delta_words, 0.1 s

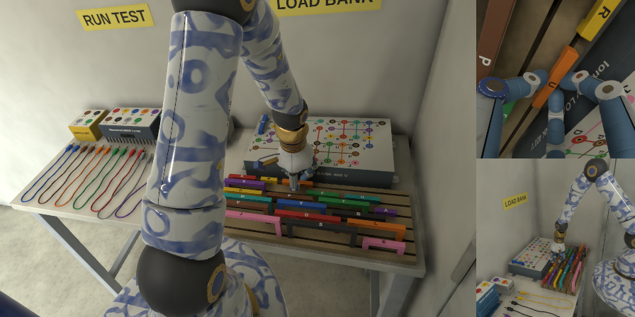R 53 625 573, 5 99 15, 27 -16 95, 13, tips 0 -17 146, 9 7 146, -12 8 145. Base. Camera 645, -12 67 73, 99 17 0

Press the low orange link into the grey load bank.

R right 0 open 25t500539470i459475452m540476456 B500500500
